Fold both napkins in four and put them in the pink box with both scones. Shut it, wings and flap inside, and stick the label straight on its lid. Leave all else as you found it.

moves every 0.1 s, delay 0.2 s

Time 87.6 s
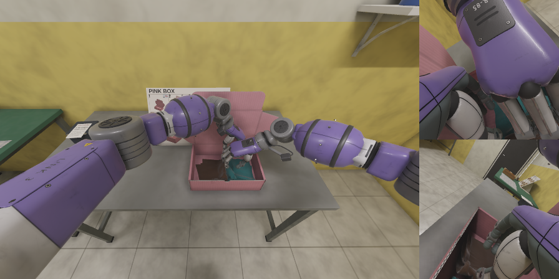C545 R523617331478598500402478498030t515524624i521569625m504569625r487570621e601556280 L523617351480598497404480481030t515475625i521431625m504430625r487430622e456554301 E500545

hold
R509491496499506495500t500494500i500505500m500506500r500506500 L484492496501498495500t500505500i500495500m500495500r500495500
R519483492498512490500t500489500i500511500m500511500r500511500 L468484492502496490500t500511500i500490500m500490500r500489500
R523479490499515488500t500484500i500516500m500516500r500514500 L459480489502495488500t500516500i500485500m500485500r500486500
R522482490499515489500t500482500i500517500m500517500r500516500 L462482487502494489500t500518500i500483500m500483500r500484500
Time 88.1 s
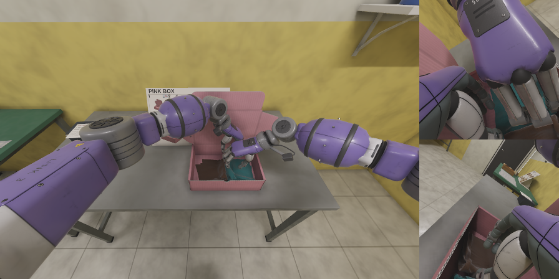C545 R526615330483598500402483504036t515522624i521572625m504572625r487573621e602554279 L519615350485599497403484479034t515478625i521428625m504428625r487428622e451554301 E500545

R517485492498515492500t500482500i500518500m500517500r500517500 L468485488502492492500t500518500i500483500m500483500r500482500
R512487494498517494500t500484500m500515500r500514500 L472487489501489494500t500517500i500487501m500484500r500483500e457495485
R503491496499517496500i500510500r500511500 L479491489500486497500i500490500
R498493497500518498500i500505500 L482494489500483499500
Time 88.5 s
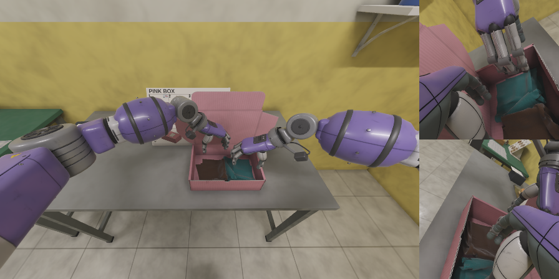C545 R535608327497600501404497526079t515500625i521594626m504594626r487593622e611544273 L505608345499600501405499469077t515499625i521407626m504407626r487407622e425555295 E500545

R496495497500519500500 L486496488500482500500
R496496498499519501500e503494497 L486496488499482500500
R495496498499519500500 L486495488499482500500
R495495498500519500500 L486495488500482500500
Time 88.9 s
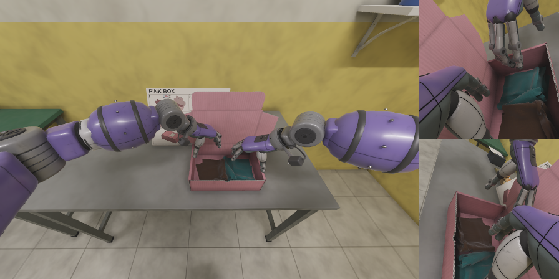C545 R535605325500600501414499551093t515493624i521601626m504600625r487601622e614541270 L497605340501600501416501446093t515508624i521400626m504399626r487399622e413553290 E500545

R495495498500518500500 L486496488500482500500
R495495498500519500500 L486496488499482500500
R495495498500519500500 L486495488499481500500
R495495498500519500500 L486495488500482500500
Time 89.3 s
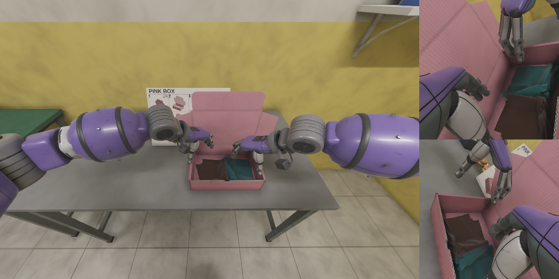C545 R533603324500600500431500572093t515493624i521601626m504600625r487601622e614540270 L491603335501600501433501426093t515508624i521400626m504399626r487399622e407553285 E500545

R495495498500519500500 L485495489500482500500
R495495498500519500500 L486495489500481500500e493499495
R495495498500518500500 L486495488500482500500
R496495498500518500500 L486495488500483500500
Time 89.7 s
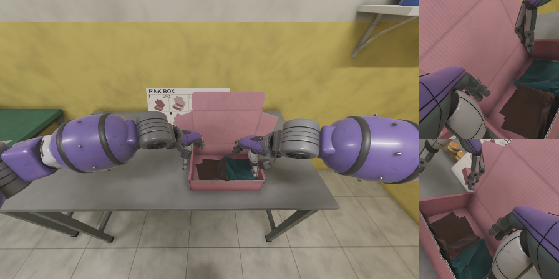C545 R530601323500600501454499589093t515493624i521601626m504600625r487601622e612542272 L485601330501600501456502410093t515508624i521400626m504399626r487399622e403554282 E500545

R495495498501519500500 L486495489499482500500
R495495498500519500500e486502515 L486496488499482501500
R495496497500518500500e485501516 L486496488500482501500
R496496498500517500500 L487496489500483500500
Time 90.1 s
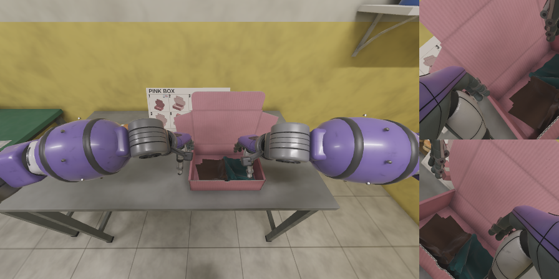C545 R528598322500600501480499598093t515493624i521601626m504600625r487601622e608544277 L479599325501600501481501402093t515508624i521400626m504399626r487399622e400554280 E500545

R497497498500511500500 L492498493499489500500
hold
R500500500
hold
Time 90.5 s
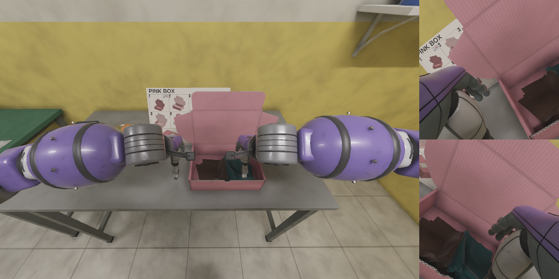C545 R527597321499600501500499600093t515493624i521601626m504600625r487601622e603545282 L474597321501600501501501400093t515508624i521400626m504399626r487399622e400555279 E500545

L500500500
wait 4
B500501501
B500505502
B501511505
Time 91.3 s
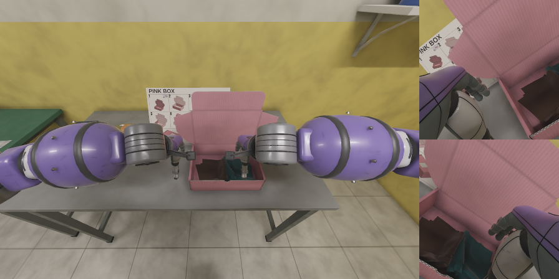C545 R527597322500600501499499600093t515493624i521601626m504600625r487601622e602545283 L474597321500600501501501400093t515508624i521400626m504399626r487399622e400555279 E500545

L499500500 B501517507
B501522510
B501526511
B502530513
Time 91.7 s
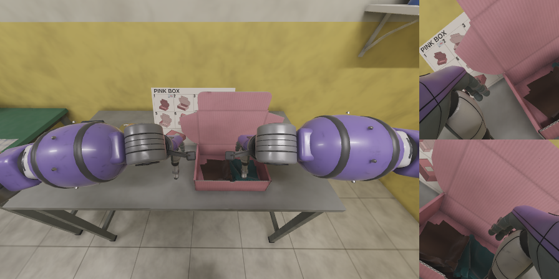C545 R527597322499600501499499600093t515493624i521601626m504600625r487601622e604545282 L475597321500600501501501400093t515508624i521400626m504399626r487399622e402555279 E500545

B502532515
L499500500 B502535516
B502537517
B502537517
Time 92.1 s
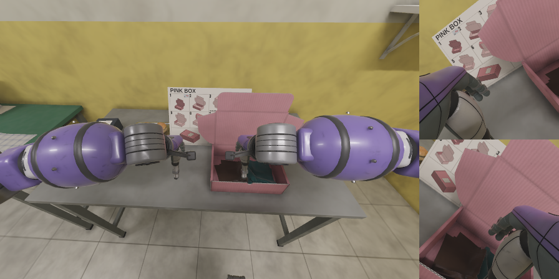C545 R527597322500600501499499600093t515493624i521601626m504600625r487601622e605545282 L475597321500600501501501400093t515508624i521400626m504399626r487399622e403555280 E500545

B502536516
B502535515
B502533515
B501529514
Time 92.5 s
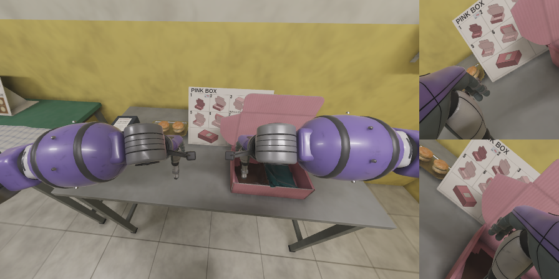C545 R527597322500600501499499600093t515493624i521601626m504600625r487601622e605545282 L475597321500600501501501400093t515508624i521400626m504399626r487399622e403555280 E500545

B501525512
B501522509
B501517507
B501512505
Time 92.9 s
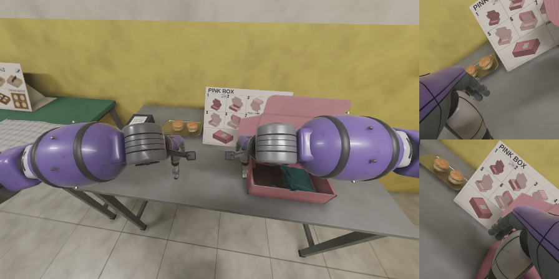C545 R527597322500600501499499600093t515493624i521601626m504600625r487601622e604545282 L475597321500600501501501400093t515508624i521400626m504399626r487399622e402555279 E500545

B501506503
R502500500500500500500 B505502502
B517501502
B533503504
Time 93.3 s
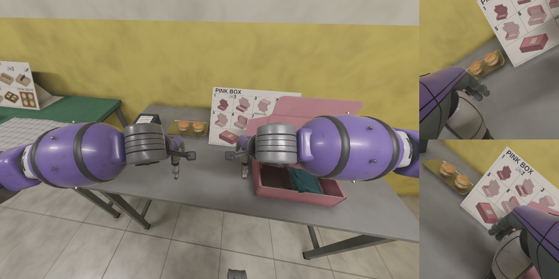C545 R527597322500600501500499600093t515493624i521601626m504600625r487601622e603545282 L475597321501600501501501400093t515508624i521400626m504399626r487399622e401555279 E500545

B547506505
B554507506
B553507506
B545506506
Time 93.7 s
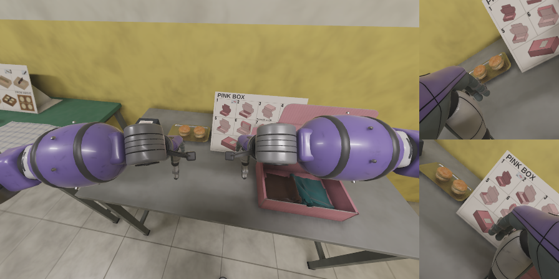C545 R527597322500600501499499600093t515493624i521601626m504600625r487601622e603545280 L475597321500600501501501400093t515508624i521400626m504399626r487399622e401555276 E500545

B531504504
B514502502
hold
hold
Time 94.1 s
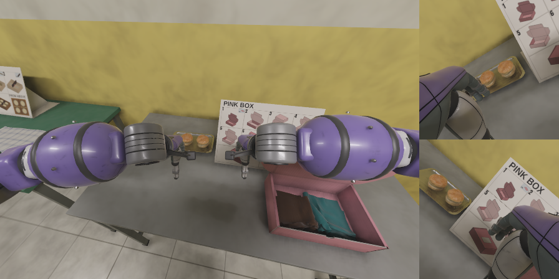C545 R527597321500600501499499600093t515493624i521601626m504600625r487601622e603545280 L475597321500600500501500400093t515507624i521400626m504399626r487399622e401555277 E500545

hold
hold
hold
hold
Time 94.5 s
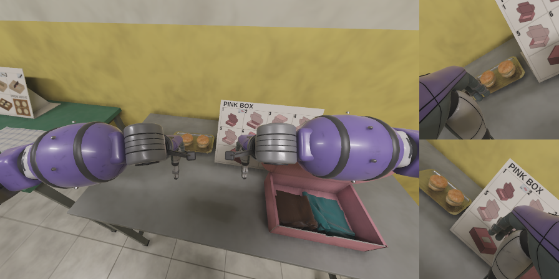C545 R527597322500600501499499600093t515493624i521601626m504600625r487601622e602545283 L475597321500600501501501400093t515507624i521400626m504399626r487399622e400555280 E500545

hold
hold
hold
R481500510501498500500 L486507498501505500500
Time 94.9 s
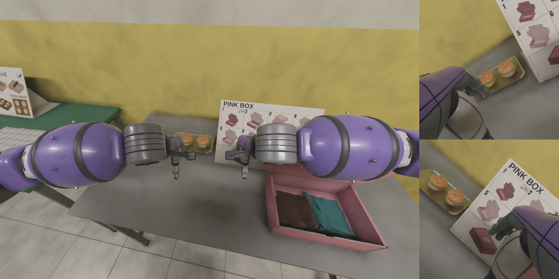C545 R527597322500600501499499600093t515493624i521601626m504600625r487601622e602545283 L475597321500600501501501400093t515507624i521400626m504399626r487399622e400555279 E500545

R462500520502497500500 L472513494503511500500
R451500525502496500500 L463516493504514499500
R451500525502496500500e457502527 L464516493504514499500
R454500524502496500500e458500523 L466516493504513499500
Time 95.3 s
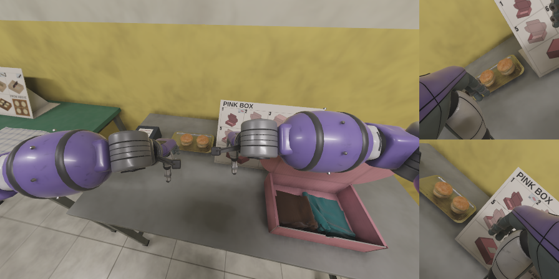C545 R517597327500600503497497600093t515493624i521601626m504600625r487601622e595547288 L467601320500600504490504401093t515507624i521400626m504399626r487399622e394554272 E500545

R456499524503496501500e458500519 L470515494503512499500
R456501524503496501500e460502516 L480509496502507500500
R460503526502497500500e462502512 L493503499
R472508530502497500500e471504507
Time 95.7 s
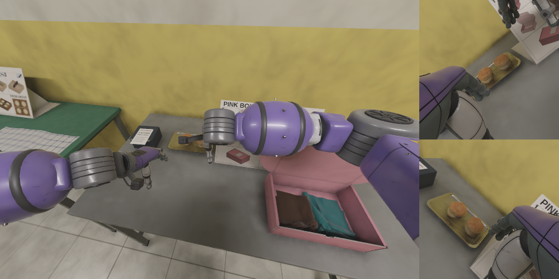C545 R497597338499600505491494599093t515493624i521601626m504600625r487601622e577547298 L454607317502600508473509404093t515507624i521400626m504399626r487399622e381548254 E500545

R486513534502497501500e482505503
R500522538502497501500e492508500
R510525541e497509499
R515527543502498500500e496510498
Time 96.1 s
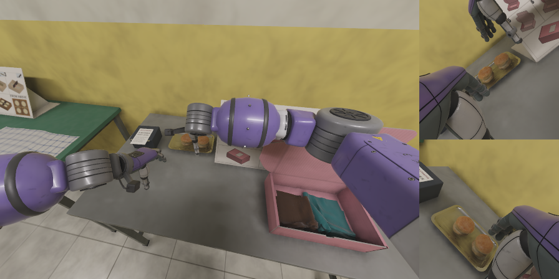C545 R486601350499600507486493599093t515493624i521601626m504600625r487601622e564549302 L453607317502600509472509404093t515507624i521400626m504399626r487399622e381547252 E500545

R515528543502498500500e493511498
R516528544502498501500e489510499
R515527539
R511515525502499500500
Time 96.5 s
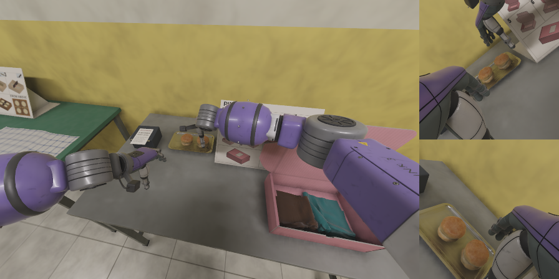C545 R491613369499600509483491598093t515493625i521601626m504600625r487601622e561552301 L453607317502600509472509404093t515507624i521400626m504399626r487399622e381547252 E500545

R505506510
R502501502501500500500
hold
R500503502
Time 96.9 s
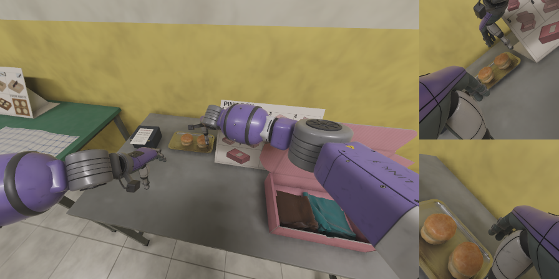C545 R495618378498599510482490598093t515493625i521601626m504600625r487601622e557555301 L453607317502600509472509404093t515507624i521400626m504399626r487399622e381547252 E500545

R493516511
R486530520
R486534518
R492530512 L499500500
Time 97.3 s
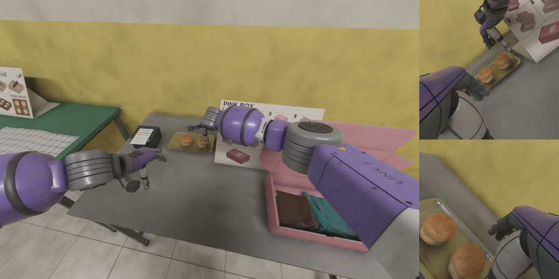C545 R492622381498599510482490598093t515493625i521601626m504600625r487601622e553556301 L453607317502600509472509404093t515507624i521400626m504399626r487399622e380547252 E500545

R497527506
R499525502
R500517500e465504488
R500510498e479502492
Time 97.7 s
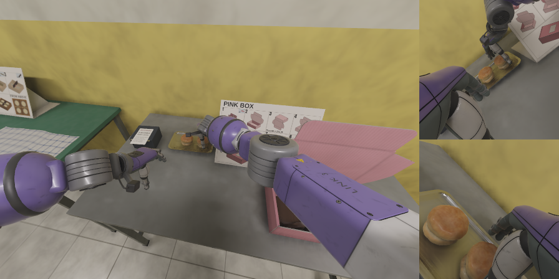C545 R490635385498599510482490598093t515493625i521601626m504600625r487601622e534562297 L453607317502600509472509404093t515507624i521400626m504399626r487399622e380547252 E500545

R501503499
hold
hold
Rt500501500i500499500m500499500r500499500
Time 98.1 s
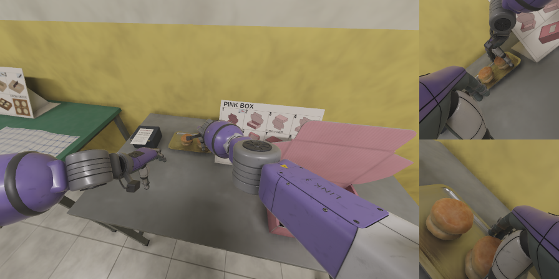C545 R490638385498599510482490598093t515493625i521601626m504600625r487601622e524563294 L453607317502600509472509404093t515507624i521400626m504399626r487399622e381548252 E500545

Rt500504500i500495500m500495500r500496500
hold
Rt500505500i500496500m500495500r500496500
Rt500506500i500496500m500495500r500495500
Ri500496500m500495500
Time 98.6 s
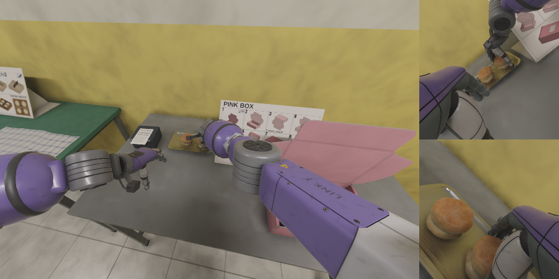C545 R490638385498600510482490598088t515494624i521597626m504597625r487598622e525563294 L453607317502600509472509404093t515507624i521400626m504399626r487399622e381548252 E500545

Rt500508501i500496500m500495500r500495500
Rt500509501i500496500m500495500r500495500
Ri500496500m500495500r500495500
Ri500496500m500495500r500495500
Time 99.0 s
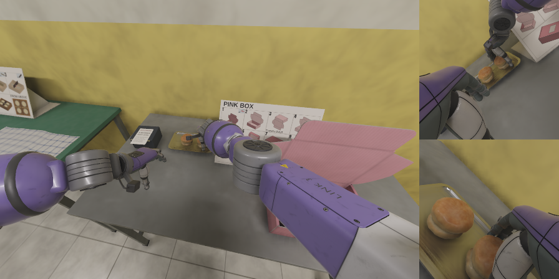C545 R490638385498600510482490598081t515495624i521592626m504591625r487593622e525563294 L453607317502600509472509404093t515507624i521400626m504399626r487399622e381548252 E500545

Rt500505500i500496500m500495500r500495500
Rt500504500i500496500m500495500r500495500
R500500500500500500500t500504500i500496500m500495500r500495500
Rt500499500i500496500m500500499r500495500
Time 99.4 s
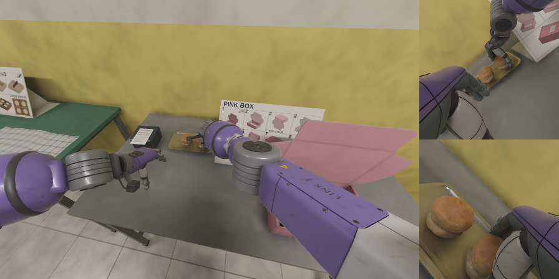C545 R490639385498599510482490598067t515504624i521587626m504585625r487586622e525564294 L453607317502600509472509404093t515507624i521400626m504399626r487399622e381547252 E500545

Rt500499500i500496500r500495500
Ri500495500m500501500r500495500
Rt500501500i500501500r500498500
Rt500506500i500499499m500499500
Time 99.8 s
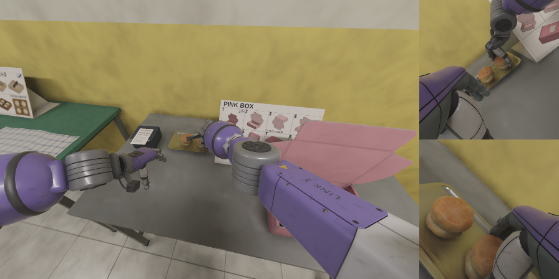C545 R490639385498599510482490598064t515504624i521583626m504583625r488580622e524564294 L453607317502600509472509404093t515507624i521400626m504399626r487399622e381547252 E500545

Rt500508501i500499500m500498500
Rt500507500i500496500m500498500
Ri500495500m500497500r500499500
hold
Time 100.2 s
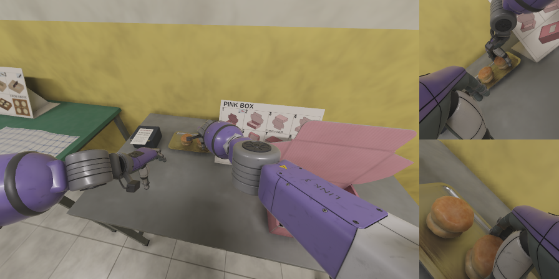C545 R490639385498599510482490598062t515506625i521583625m504583625r488578622e524564294 L453607317502600509472509404093t515507624i521400626m504399626r487399622e381547252 E500545

hold
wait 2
R499488502 L503503517499501500500
R499477502t500506500i500495500m500497500r500498500 L506506534
R502472500 L508507544499501500500
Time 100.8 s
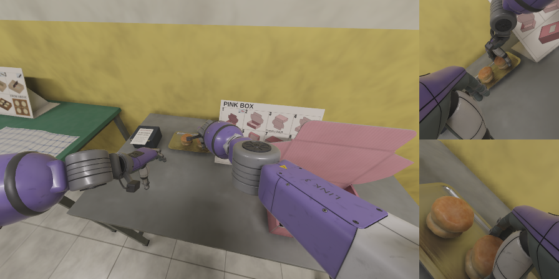C545 R490639385498599510482490598060t515507624i521581625m504582625r488577622e524564294 L453607318502600509472509404093t515508624i521400626m504399626r487399622e381547252 E500545

R502473493500499500500 L508507547499501500500e519508532
R503473483500497500500e546486510 L508507550499501500500e522506534
R506478470499496500500e552487506 L509507550500501501500e524506533
R509483460499495500500e554490501 L509508550500501501500e526506532
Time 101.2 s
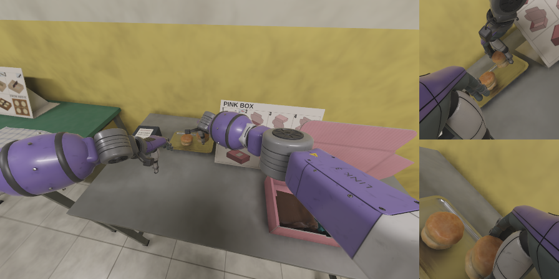C545 R490627383499599511481489598059t515507624i521580626m504581625r488576622e541560299 L456610337502600506470507405093t515508624i521400626m504399626r487399622e387551263 E500545

R510485453499493500500e552493496 L509508550e529505531
R511486450498493500500e547494493 L508508550500501500500
R513487451498493500500e542494491 L508507549499501500500
R517489453499494500500e540494488 L508508549499501501500
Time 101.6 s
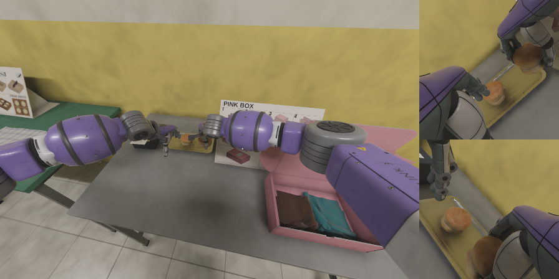C545 R494619366498599511473489596058t515507624i521579626m504581625r488575622e563555300 L460614358502600505469505405093t515507624i521400626m504399626r487399622e398554277 E500545

R522488455499494500500t501507500m500498500r500499500e541492485 L509507551500501501500
R526490456498494500500e541492482 L507507540
R529491457498494500500e541492480 L503504519
R530490458499495500500e540491477 L499501504501500500500
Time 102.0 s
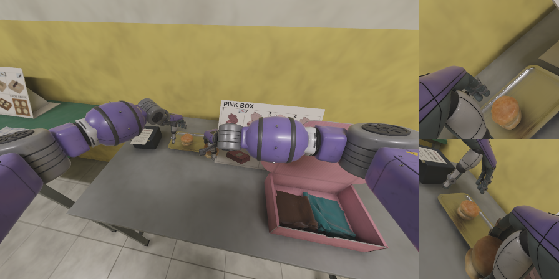C545 R502614346497599510465490593057t515508624i521579626m504580626r488575622e581553295 L464617379501600503467503406093t515507624i521400626m504399626r487399622e415554290 E500545

R530491458499495500500
R531490458499494500500
R531491458498494499500
R523493468498496499500
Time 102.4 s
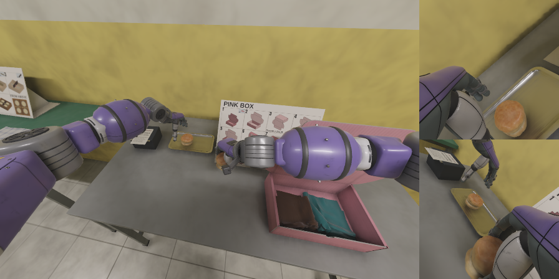C545 R515610329496599509459490590056t515508624i521579626m504580626r488575622e598550285 L464617382501600503467504406093t515507624i521400626m504399626r487399622e420555293 E500545

R512496483499498500500
hold
hold
hold
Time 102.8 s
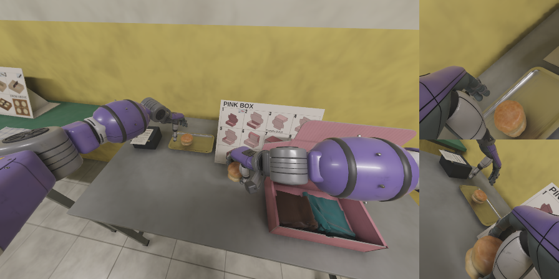C545 R523607318496600508454491588056t515509624i521579626m504580626r488575622e609547275 L464617381501600504467504406093t515507624i521400626m504399626r487399622e419555293 E500545

hold
Rt500506500i500495500m500496499r500498500
R501500500
hold
hold
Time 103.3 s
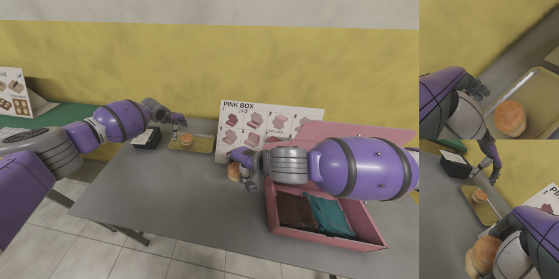C545 R523607318496600508454491588056t515509624i521579626m504580626r488574622e609547275 L464618381501600504467504406093t515507624i521400626m504399626r487399622e419555293 E500545

hold
L510517511
L518534520
L518539517
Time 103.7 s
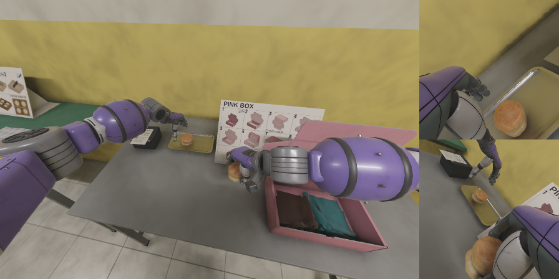C545 R523607318496600508454491588055t515509625i521578626m504578625r488573622e609547274 L464618382501600504467504406093t515507624i521400626m504399626r487399622e419555293 E500545

L510532511
L504528504
L501523501
L500515501
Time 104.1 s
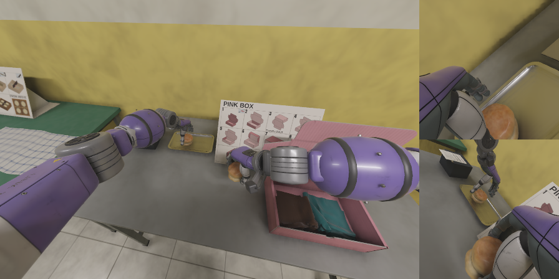C545 R523607318496600508454491588054t515509625i521578626m504578625r488573622e609547274 L470633388502600503467503406093t515507624i521400626m504399626r487399622e438561297 E500545

L501508500
hold
hold
Rt499507500m500499500
